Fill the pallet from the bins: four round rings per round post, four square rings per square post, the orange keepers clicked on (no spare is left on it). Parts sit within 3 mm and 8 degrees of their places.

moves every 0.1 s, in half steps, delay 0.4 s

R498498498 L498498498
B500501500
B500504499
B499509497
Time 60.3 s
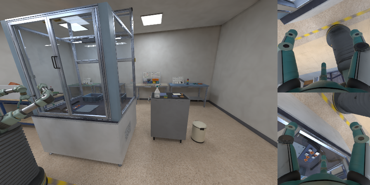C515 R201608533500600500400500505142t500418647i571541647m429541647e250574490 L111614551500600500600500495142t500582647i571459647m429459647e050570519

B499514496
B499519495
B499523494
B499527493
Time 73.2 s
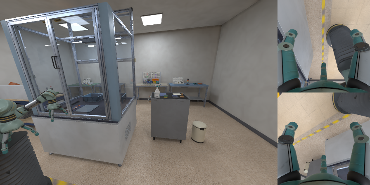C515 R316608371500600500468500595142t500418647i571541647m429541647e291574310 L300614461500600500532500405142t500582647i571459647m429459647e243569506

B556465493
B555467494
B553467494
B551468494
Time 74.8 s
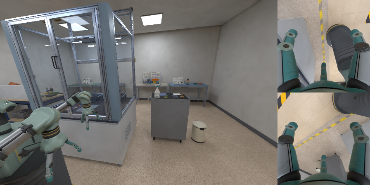C515 R408608338500600500475500597142t500418647i571541647m429541647e380574278 L398614429500600500526500403142t500582647i571459647m429459647e346569478

B523486497
B520488497
B517490498
B515491499
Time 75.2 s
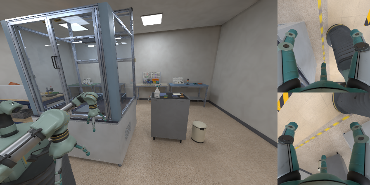C515 R419608333500600500476500597142t500418647i571541647m429541647e393574273 L410614424500600500525500403142t500582647i571459647m429459647e360569473

B512493499
B509494499
B506496499
hold
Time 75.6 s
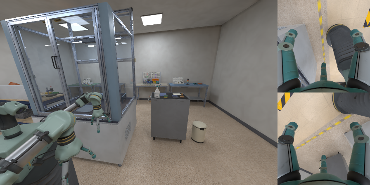C515 R428608330500600500476500597142t500418647i571541647m429541647e401574270 L419614421500600500524500403142t500582647i571459647m429459647e370569470

hold
hold
hold
hold
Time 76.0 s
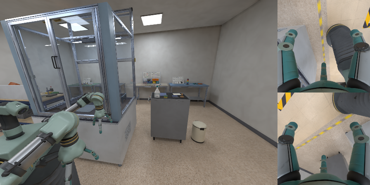C515 R431608328500600500476500597142t500418647i571541647m429541647e403574269 L422614419500600500524500403142t500582647i571459647m429459647e373569469

hold
B501500500
B502499501
B505498501
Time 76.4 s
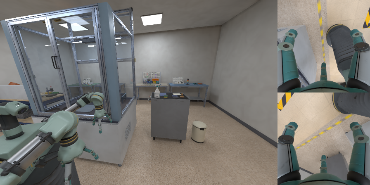C515 R430608329500600500476500597142t500418647i571541647m429541647e403574269 L422614420500600500524500403142t500582647i571459647m429459647e373569469

B508496502
B510495502
B512494503
B515493503
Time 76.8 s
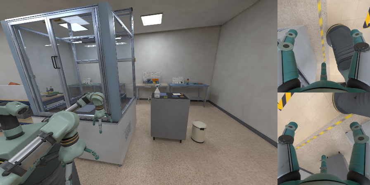C515 R431608329500600500476500597142t500418647i571541647m429541647e405574269 L422614420500600500524500403142t500582647i571459647m429459647e374570469

B518492504
B520491505
B522490506
B525489506
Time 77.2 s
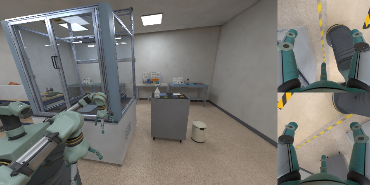C515 R437608329500600500475500597142t500418647i571541647m429541647e411574269 L428614420500600500525500403142t500582647i571459647m429459647e379570468

B527488506
B530487506
B532486507
B534485508
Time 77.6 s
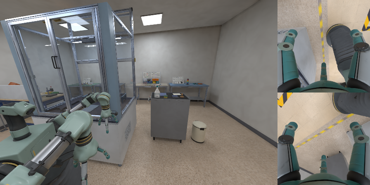C515 R448608329500600500474500597142t500418647i571541647m429541647e423574268 L437614420500600500526500404142t500582647i571459647m429459647e387570467

B536484509
B538484509
B540483509
B542481509
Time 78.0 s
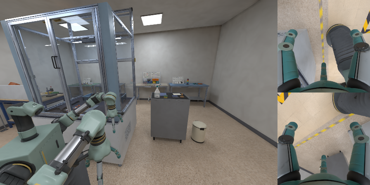C515 R463608329500600500472500596142t500418647i571541647m429541647e439574268 L450614420500600500528500404142t500582647i571459647m429459647e399570466

B544480510
B545480511
B547480511
B549479511
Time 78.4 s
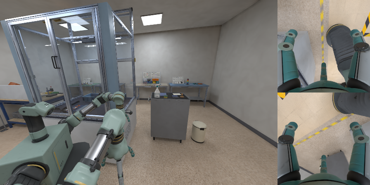C515 R482608330500600500469500595142t500418647i571541647m429541647e459574269 L466614421500600500531500405142t500582647i571459647m429459647e415570466

B551478512
B552477512
B553476512
B554476513
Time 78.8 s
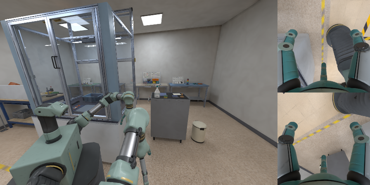C515 R507608332500600500466500594142t500418647i571541647m429541647e484574270 L489614422500600500534500406142t500582647i571459647m429459647e433570465

B556476513
B557475513
B558474513
B559474514
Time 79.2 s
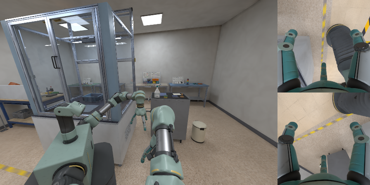C515 R533608335500600500462500593142t500418647i571541647m429541647e511574272 L511614424500600500538500407142t500582647i571459647m429459647e453570466

B560474514
B561474514
B561474514
B561473514
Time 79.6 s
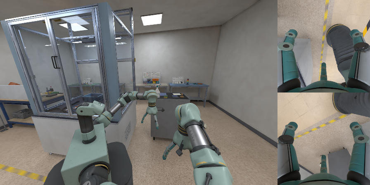C515 R557608339500600500459500591142t500418647i571541647m429541647e541574276 L532614427500600500541500409142t500582647i571459647m429459647e475570467

B562473515
B563473515
B563473514
B562472514
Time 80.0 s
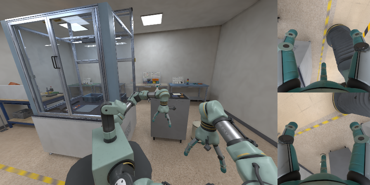C515 R586608345500600500455500590142t500418647i571541647m429541647e573574281 L557614432500600500545500411142t500582647i571459647m429459647e499570469

B562472515
B562473515
B562473514
B562473514
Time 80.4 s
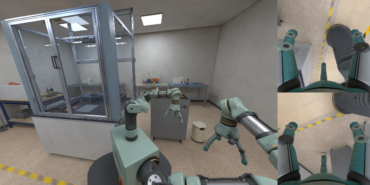C515 R619608353500600500451500587142t500418647i571541647m429541647e605574287 L586614439500600500549500413142t500582647i571459647m429459647e523570472

B562473514
B561474514
B560474514
B560474514
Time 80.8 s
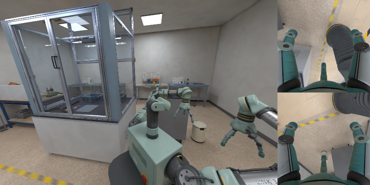C515 R643608360500600500448500585142t500418647i571541647m429541647e636574295 L607614444500600500552500415142t500582647i571459647m429459647e546570476

B559474514
B558475513
B557475513
B556476513
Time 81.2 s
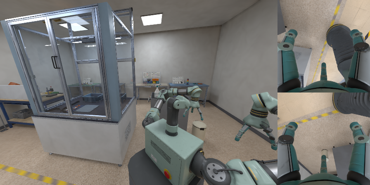C515 R671608370500600500444500583142t500418647i571541647m429541647e666574304 L632614452500600500556500417142t500582647i571459647m429459647e569570482

B554476513
B553477512
B551477512
B550478511
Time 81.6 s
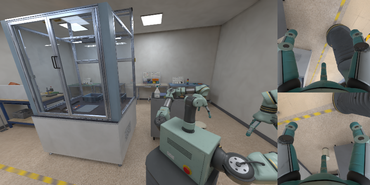C515 R700608381500600500441500581142t500418647i571541647m429541647e694574314 L657614461500600500559500420142t500582647i571459647m429459647e590569487

B549479511
B547479511
B545480511
B543481510
